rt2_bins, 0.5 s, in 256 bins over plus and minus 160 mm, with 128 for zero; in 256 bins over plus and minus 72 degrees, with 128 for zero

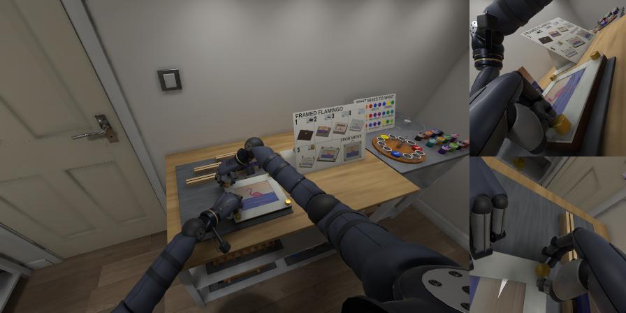R 615 -133 46, 0 0 -100, 29 96 0, 20, tips 14 30 124, 26 64 125, 6 65 125, -10 40 57, -22 40 52. L 492 -155 38, 32 -52 -79, -41 67 -61, 0, tips 21 -45 80, 17 -48 124, 6 -43 75, -10 -40 66, -22 -39 60. Base. Camera 127 -23 646, 72 -21 -66, -28 -96 0

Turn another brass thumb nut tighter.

0 128 128 129 128 128 144 181 129 126 128 128 130 128 128 129 128 128 127 134 129 127 132 128 128 128 128 128 128 255 128 129 128 127 127 128 128 128 128 128 128 128 128 128 128 128 128 128
